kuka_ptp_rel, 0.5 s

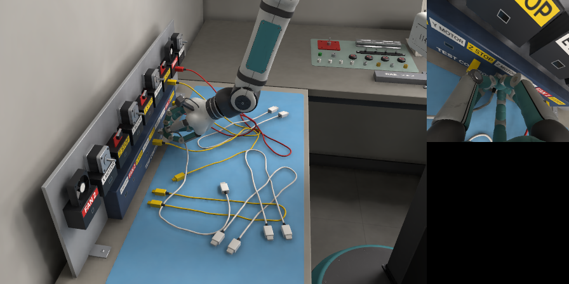R joints 19 73 92 2 -43 108, 729 -231 57, 80 -29 -52, -48 -84 -27, 8, tips 0 -9 142, 3 0 139, 7 9 143, -2 15 143, -11 -11 145. Torso joints 896. Camera 723 708 688, -10 -80 -59, -99 14 -1

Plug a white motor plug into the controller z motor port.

PTP_REL {A1 -0.06, A2 0.01, A3 -0.25, A4 0.08, A5 0.23, A6 -0.03}
GRIP(23.3)
SET_index({index_x 0.7, index_y -0.4, index_z 1.2})
